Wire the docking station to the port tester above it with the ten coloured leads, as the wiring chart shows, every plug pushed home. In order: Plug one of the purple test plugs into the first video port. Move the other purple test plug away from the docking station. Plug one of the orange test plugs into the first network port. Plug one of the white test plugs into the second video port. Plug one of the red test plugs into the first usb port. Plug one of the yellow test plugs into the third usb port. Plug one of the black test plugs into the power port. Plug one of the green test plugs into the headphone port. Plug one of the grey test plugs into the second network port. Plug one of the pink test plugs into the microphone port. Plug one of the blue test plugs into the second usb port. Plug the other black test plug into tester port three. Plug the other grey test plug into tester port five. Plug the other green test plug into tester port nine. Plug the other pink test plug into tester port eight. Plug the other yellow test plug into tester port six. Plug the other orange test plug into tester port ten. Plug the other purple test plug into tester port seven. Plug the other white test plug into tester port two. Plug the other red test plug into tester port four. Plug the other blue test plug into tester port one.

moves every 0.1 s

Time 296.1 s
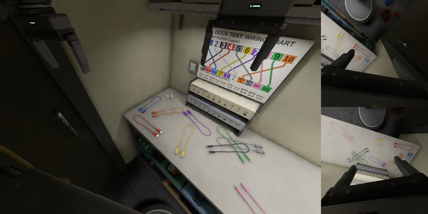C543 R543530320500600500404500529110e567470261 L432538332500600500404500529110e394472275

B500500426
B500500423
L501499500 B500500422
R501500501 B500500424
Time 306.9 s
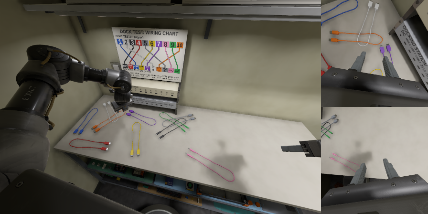C543 R626604301498590544600500505050e656533219 L437632386467586539576500565050e410539342

L503523529502468502500e555522516
L505524535501473502500e554529512
Re500500500 L506525536501479501500e553532508
L505526529501486501500
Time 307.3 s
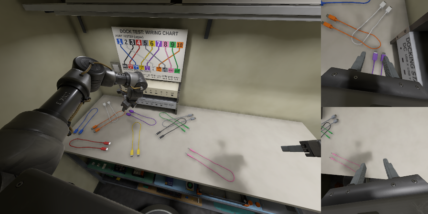C543 R626604301498590543600500505050e656533218 L439642399453584526547500588050e433549347

L504526519501492501500
L501522509
L500517503500499500500
L499510501
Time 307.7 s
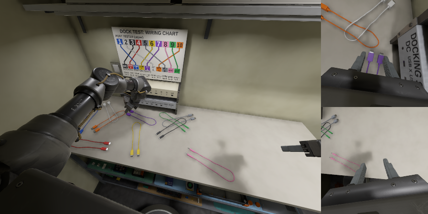C543 R626604301498590543600500505050e656533218 L440651403451584523542500591050e443560347

hold
L500501500
hold
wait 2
L499503498500501500479
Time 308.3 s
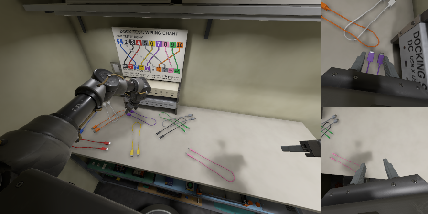C543 R626604301498590543600500505050e656533218 L440652403451584523543500590050e443561347

L499508497500502500500
L498515495501502500500
L498519494501503500500
L498519495
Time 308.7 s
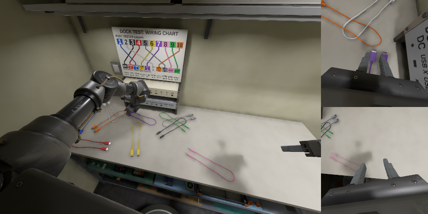C543 R626604301498590543600500505050e656533218 L439657401452584525546499589029e441563347

L499515498
L500510499
L500506499
L500505499
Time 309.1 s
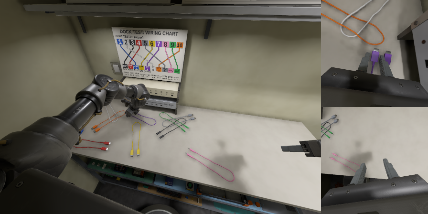C543 R626604302498590544600500505050e655533219 L439661401451583526546499589029e442566347

L500505500499500499471
hold
hold
hold
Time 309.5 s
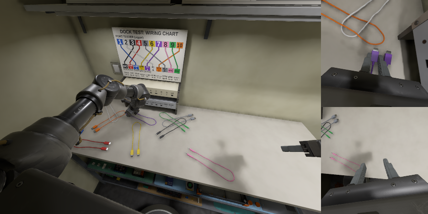C543 R626604302498590544600500505050e655533219 L439661401451584525546500589019e442567347

hold
hold
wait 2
L500498501
L500490501
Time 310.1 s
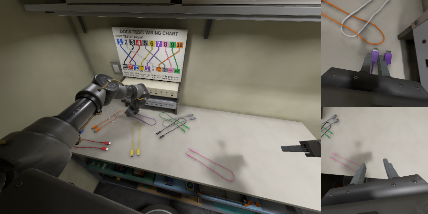C543 R626604301498590543600500505050e656533219 L439660400452584525546500589019e441566346

L500479501
L500472499
L501465497500501500500
L500463495500502500500
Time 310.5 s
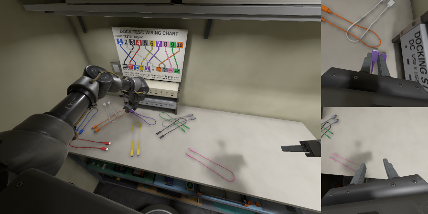C543 R626604302498590543600500505050e656533219 L439648400452584526547499588019e437558347

L501465487500505500500
L503469477500509501500e481464498
L508474467500516500500e479462496
L513479462499522500500e481462494
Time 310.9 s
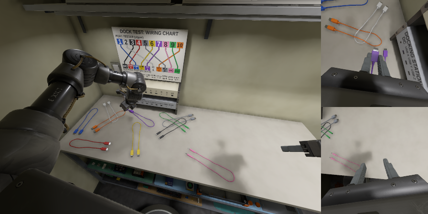C543 R626604301498590543600500505050e656533218 L441636389458584535562499578019e429543346

L519485467499528500500e485471494
L526490478499534500500e486482495
L533497492499537500500e482495496
L538501504500539500500e478508497
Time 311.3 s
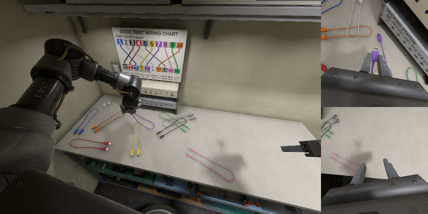C543 R626604302498590543600500505050e656533219 L453632382478584550592500540019e422535344

L538505510500539500500e474517497
L537508511500538500500e474517496
L532512512500533499500e480516497
L527515514501526499500e486515497
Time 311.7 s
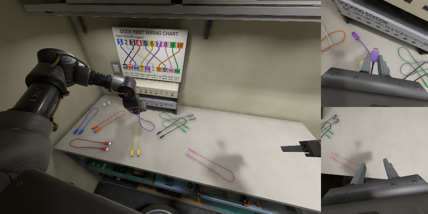C543 R626604301498590543600500505050e656533219 L467636387505584554600500491019e414542343

L518516518501517499500e495514500
L512515521500509499500
L507512519
L504508515
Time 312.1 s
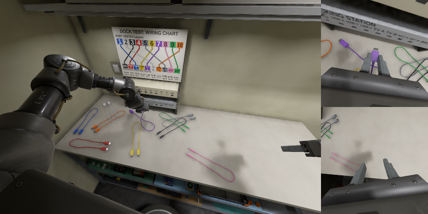C543 R626604301498590543600500505050e656533218 L472641394512584553598499479019e414546344

L501504508
L500501503
L500500501
hold
hold
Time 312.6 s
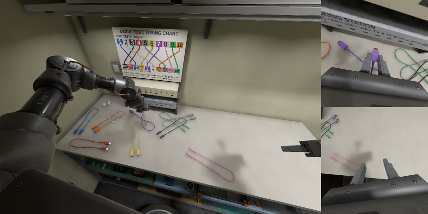C543 R626604301498590543600500505050e656533218 L472642396512584553598499479019e415548344

hold
L500500502
L501499506
L502500512
L502500516500501500500
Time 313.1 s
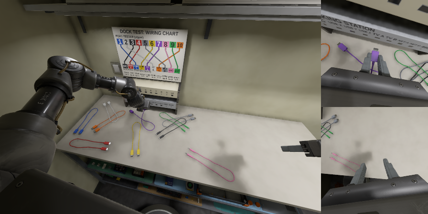C543 R626604302498590543600500505050e656533219 L473642399512584553598499480019e416548345

L502500518
L502500518501501501500
L502500515502500500500
L502500512
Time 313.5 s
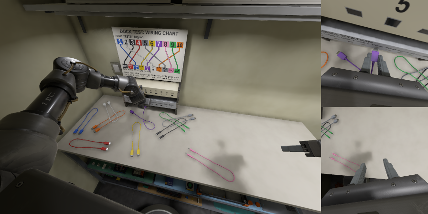C543 R626604301498590543600500505050e656533218 L474642406512584554598500478019e419549345

L501500508
L501500507501500500500
L501500506502500500500
hold
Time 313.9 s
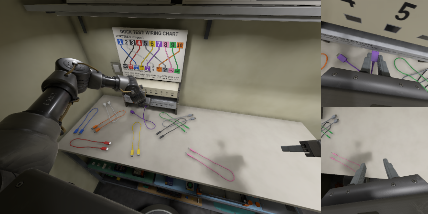C543 R626604302498590544600500505050e656533219 L474642408512583554598500478019e420550346

hold
hold
L501500507
L501500509
L502500510
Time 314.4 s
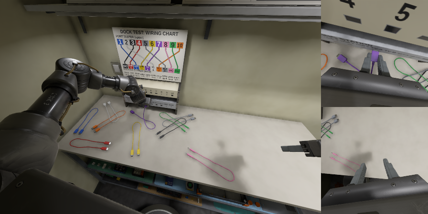C543 R626604302498590544600500505050e656533219 L474642408512583554598500478019e420550346

L502500511
hold
hold
hold
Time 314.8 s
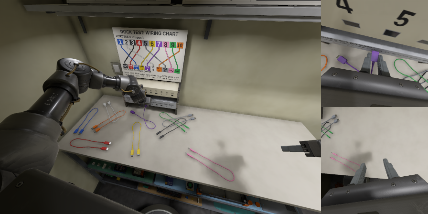C543 R626604302498590544600500505050e656533219 L474642409512583554598500478019e421550346

L501500505
L501500503500499500500
L500500500
L500500498500500500500
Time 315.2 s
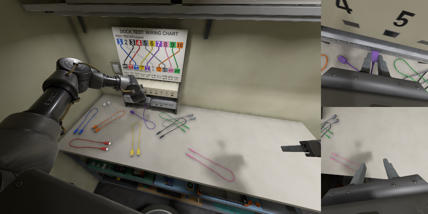C543 R626604301498590543600500505050e656533218 L474642408511584554598500479019e421550345

hold
L500500498499500500500
hold
hold
L501500499500500500510
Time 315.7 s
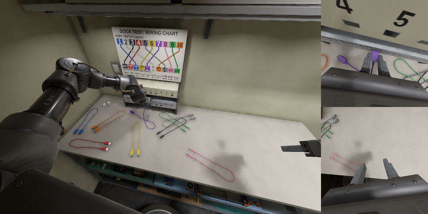C543 R626604301498590543600500505050e656533218 L474642408511584554598500479019e420550345

L501500500500500500509
hold
L500499500
L499497498
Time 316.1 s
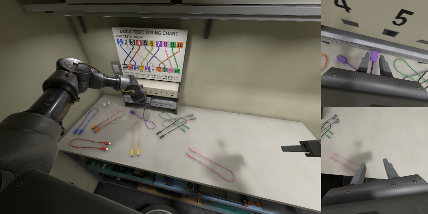C543 R626604301498590543600500505050e656533218 L474642408511584554598500479028e421550346

L498494495
L497490489
L496486483e490486497
L495481476e486482495
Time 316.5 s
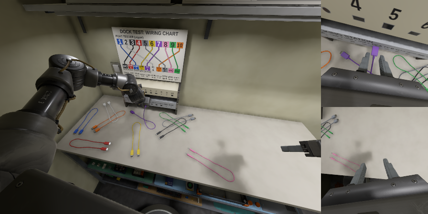C543 R626604301498590543600500505050e656534218 L473638403512584554598500479028e417547345

L493477471500499500504e484480494
L487480467500495500500e485483494
L480485468500489500515e487485494
L469495472499481500500e494492497
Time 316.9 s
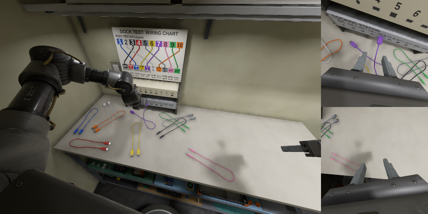C543 R626604302498590543600500505050e656533219 L467630390506583555599500489043e411539342

L461502479499473500507e502496500
L457508489499466500500
L458510501500464501500
L465512518500467501500
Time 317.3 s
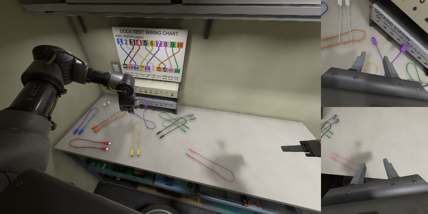C543 R626604302498590544600500505050e656533219 L450633387481584552594500535050e413539343

L474514532499472501500
L485517542499480500500
L494521545500486500500
L498525537501491500500
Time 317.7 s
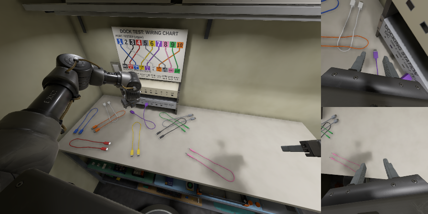C543 R626604301498590543600500505050e656533218 L444640404468584544581500559050e423547346

L500526524501495500500
L499523512e512524502
Re500500499 L499518504e505519500
L500512500500500500500
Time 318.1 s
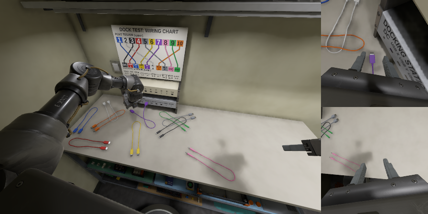C543 R626603301498590543600500505050e655533218 L444648408467584543579500561050e428555347

hold
hold
L500500500
hold
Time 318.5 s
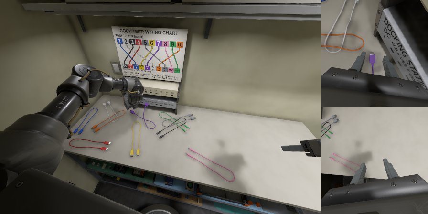C543 R626603301498590543600500505050e655533218 L444649408467584543579500561050e428556347

hold
hold
L500504499500500500485
L501509499
L501515498
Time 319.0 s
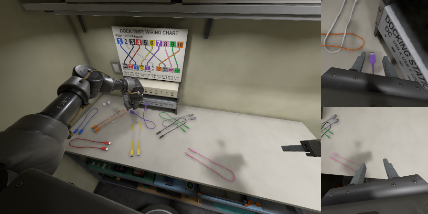C543 R626603301498590543600500505050e656533218 L444651408467584543579500561041e429558347

L500519497
L499519497
L500515499
L500510500
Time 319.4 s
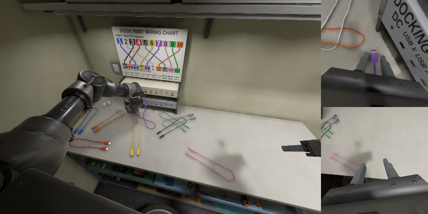C543 R626603301498590543600500505050e656533218 L444659407467584543579500561035e430563346

L500506500
hold
hold
L500500500500500500465
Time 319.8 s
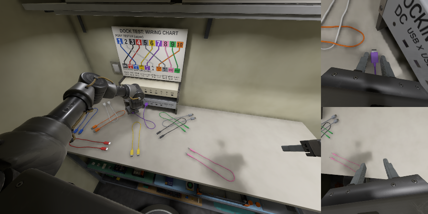C543 R626603301498590543600500505050e655533218 L444660407467584543579500561035e431564346

hold
hold
hold
hold
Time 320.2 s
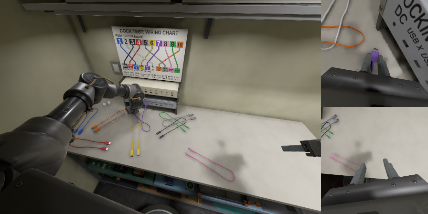C543 R626603301498590543600500505050e655533218 L444660407467584543579500561019e431564346

hold
L500496500
L499491499500499500500
L498484496500497500500
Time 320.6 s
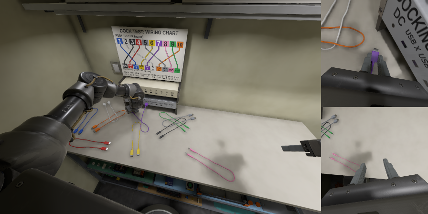C543 R626603301498590543600500505050e656533218 L444659407467584543579500561019e430563346

L497480491500494500500
L494481482500487500500
L491486473500480500500
L489492464499473501500e510496501
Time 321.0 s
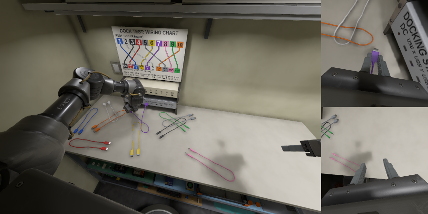C543 R626603302498590543600500505050e656533218 L442651400460584537567499574019e429559347

L488498457499469501500e517494502
L488502456499468501500e516491501
L488506459499470500500e511496501
L490511468499476500500e509499500
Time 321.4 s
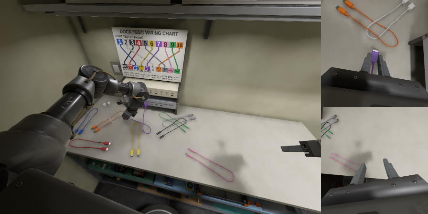C543 R626604302498590543600500505050e655533219 L437652383448584517530500595019e433557347

L493516477499484500500e510505501
L497518488500491500500
L498516495500496500500
L500511499
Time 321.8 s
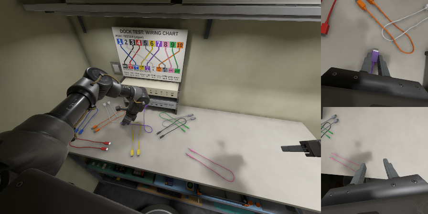C543 R626604301498590543600500505050e656533218 L435659377446584508515500599019e436560347

L500507499
hold
hold
hold
L500500500500500500511
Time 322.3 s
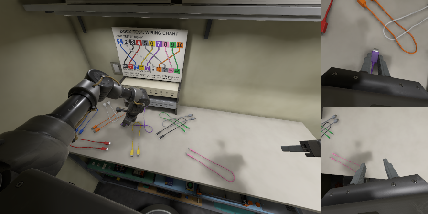C543 R626604301498590543600500505050e656533218 L435661377446584508515500599019e437561347

hold
hold
hold
hold
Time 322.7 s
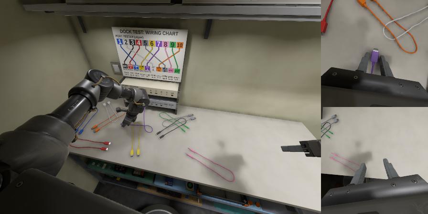C543 R626604301498590543600500505050e656533218 L435661377446584508515500599030e437562347

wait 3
L500498500
L500494500
L500489500500500500513
L500483500
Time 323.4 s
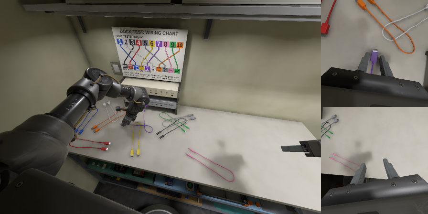C543 R626604301498590543600500505050e656533218 L435657377446584508515500599030e436560347

L500480500500500500524e498482501
L499481500e501480502
L500486500500500500508e502484501
L500492500e501491500
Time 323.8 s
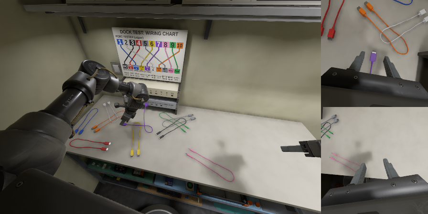C543 R626604302498590543600500505050e655533219 L435651377446584508515500599055e435553347

L500497500
hold
hold
hold
L497494499500498500500
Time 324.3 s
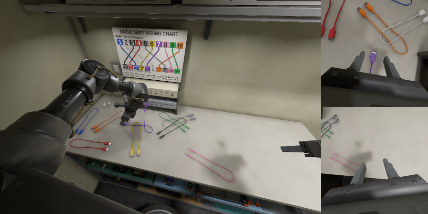C543 R626604301498590543600500505050e656533218 L435651377446584508515500599055e436552347

L493487498500496500504
L485477496500493500500e490476498
L478470493500490500512e487469497
L468469491500485500500e480468495
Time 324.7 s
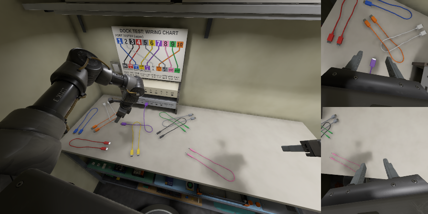C543 R626604301498590543600500505050e655533218 L428640375446584502503500600067e431543346

L458475488499481500505e473476494
L450490486499477500500
L447504486500475500500
L447516486500475501500
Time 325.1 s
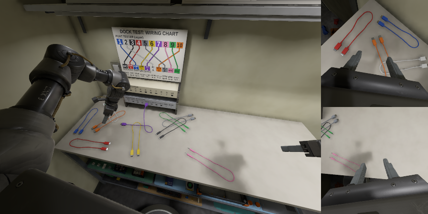C543 R626604301498590543600500505050e656533218 L407637370448584484470500595072e418539344

L451522487499477501500
L460524489500481500500
L471523491500486500500
L484519495500492500500
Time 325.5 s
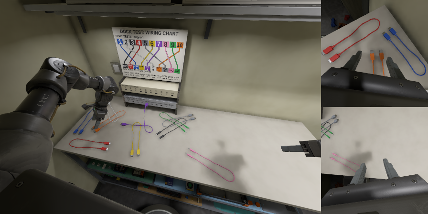C543 R626604301498590543600500505050e656533218 L392647365454584470447501585072e409549343

L493514498500497500500
L498508500
hold
hold
L500500500
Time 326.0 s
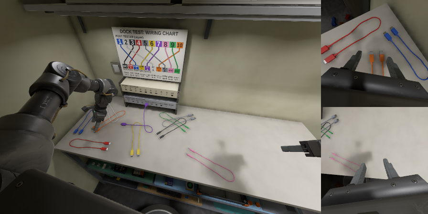C543 R626604301498590543600500505050e656533218 L391650365454584470446501584072e409552343

hold
hold
L501502500500499500460
L501505499500499500460
L501509498500500500460
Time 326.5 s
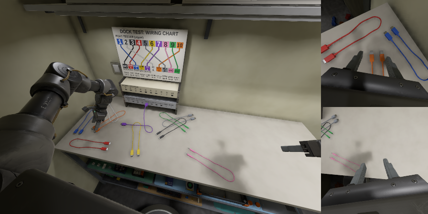C543 R626604301498590543600500505050e656533218 L391651365455584470445501584058e409553343

L502513498501500500472
L502514498
L502514498
L501513499
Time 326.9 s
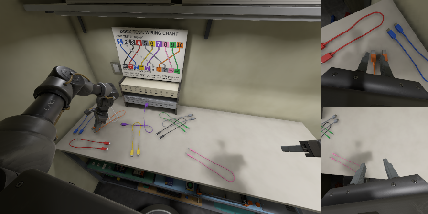C543 R626604301498590543600500505050e656533218 L392657364454584470445500584030e410557343

L500512500
L500509500
L500506499
hold
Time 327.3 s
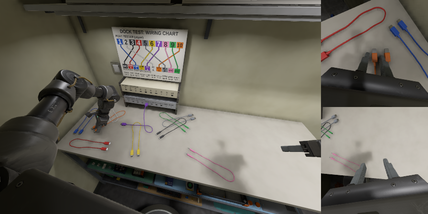C543 R626604301498590543600500505050e656533218 L392661364454584470445500584030e411560343

hold
L500500500500499500470
hold
hold
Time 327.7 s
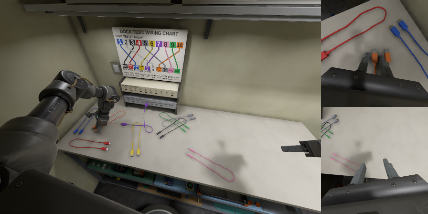C543 R626604301498590543600500505050e656533218 L392661364455584470444500583023e411560343

hold
hold
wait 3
L500496500
L500490500
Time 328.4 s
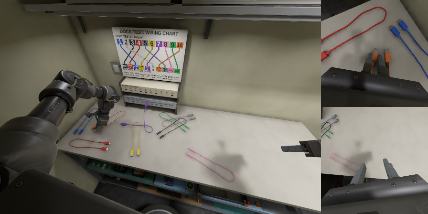C543 R626604301498590543600500505050e656533218 L392660364455584470444500583014e411560343

L500482500e496484500
L501475500500501500500e495478500
L504469501500503500500e494474499
L509466502500507500500e496473498
